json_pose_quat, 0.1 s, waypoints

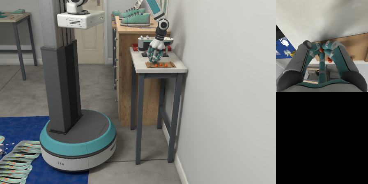R 569 82 845, -19 -7 -98, 62 -78 -7, 13, tips 0 -15 146, 13 -4 145, 9 10 145, -9 13 146, -14 -5 146. Camera 830 -1531 1379, -20 88 -43, 97 23 3
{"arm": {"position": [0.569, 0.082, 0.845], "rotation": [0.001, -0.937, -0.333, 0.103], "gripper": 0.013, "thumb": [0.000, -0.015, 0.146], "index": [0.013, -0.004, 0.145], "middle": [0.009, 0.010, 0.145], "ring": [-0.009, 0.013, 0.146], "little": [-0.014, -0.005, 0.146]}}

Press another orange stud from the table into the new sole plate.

{"arm": {"position": [0.569, 0.082, 0.846], "gripper": 0.000, "thumb": [0.000, -0.005, 0.141], "index": [0.002, -0.001, 0.139], "middle": [0.001, 0.004, 0.140], "ring": [-0.001, 0.001, 0.138], "little": [-0.002, -0.001, 0.139]}}
